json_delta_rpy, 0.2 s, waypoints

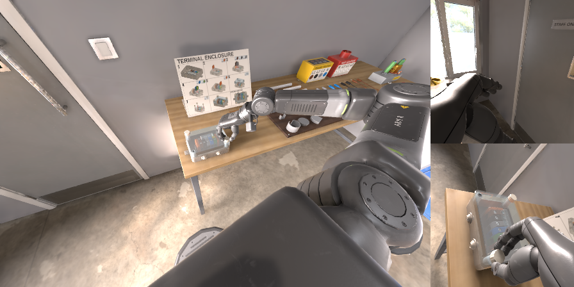R 375 -305 90, -1 0 -100, 77 63 -1, 17, tips 14 30 125, 24 62 126, 6 61 125, -10 41 56, -22 41 51. L 294 444 449, 74 -9 -66, -40 -86 -33, 96, tips 15 12 123, 21 -106 124, 4 -106 125, -13 -107 122, -28 -104 102. Base. Head -32 50. Camera 58 -41 555, 53 -34 -78, -54 -84 0

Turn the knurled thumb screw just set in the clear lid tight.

{"right": {"position": {"x": -1.0, "y": -0.1, "z": -1.2}, "rotation": {"roll": -0.2, "pitch": -0.5, "yaw": -17.0}, "grip": 0.02, "thumb": {"thumb_x": 3.9, "thumb_y": 15.8, "thumb_z": -4.9}, "index": {"index_x": -2.1, "index_y": -8.3, "index_z": -2.2}, "middle": {"middle_x": -0.1, "middle_y": -7.0, "middle_z": -3.0}, "ring": {"ring_x": 0.1, "ring_y": 1.9, "ring_z": -0.9}, "little": {"little_x": 0.7, "little_y": -0.8, "little_z": 0.4}}, "left": {"position": {"x": -0.3, "y": 0.1, "z": 0.0}}, "base": {"forward": 0.1, "left": -0.2, "turn_left": 0.0}}
